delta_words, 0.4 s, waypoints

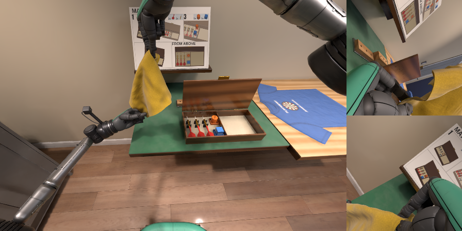R -66 123 395, -2 100 1, -47 -2 88, 0, tips 13 39 125, 17 51 125, 6 45 63, -10 43 56, -22 42 51. L -115 341 365, 90 -35 -26, -32 -13 -94, 0, tips 14 -41 124, 16 -54 126, 7 -45 63, -10 -43 56, -22 -42 51. Base. Head 0 39. Camera 511, 0 70 72, 100 0 0

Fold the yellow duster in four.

R right 46 down 24 away 12 tipnear 1 cw 4 tipleft 5t505525489i505477489m500499501r500500500l501499501 L left 31 up 24 away 1 tipaway 2 ccw 4 tipleft 15 open 1t504478491i505523489m500500500r500500500l501500501 B500500500
